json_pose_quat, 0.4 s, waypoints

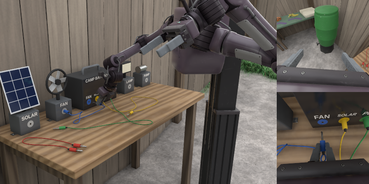R 492 -278 61, 43 -35 -83, -64 -77 0, 14. L 309 508 496, 82 28 -50, 25 -96 -14, 110. Base. Camera 422 1296 635, -9 -95 -31, -100 9 2
{"right": {"position": [0.492, -0.278, 0.061], "rotation": [0.097, 0.900, -0.324, 0.275], "gripper": 0.014}, "left": {"position": [0.309, 0.508, 0.496], "rotation": [0.121, -0.863, -0.076, -0.485], "gripper": 0.110}, "base": [0.000, 0.000, 0.000]}

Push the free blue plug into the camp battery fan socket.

{"right": {"position": [0.504, -0.291, 0.055], "rotation": [0.101, 0.898, -0.331, 0.274], "gripper": 0.000}, "left": {"position": [0.309, 0.507, 0.496], "rotation": [0.121, -0.862, -0.076, -0.486]}}
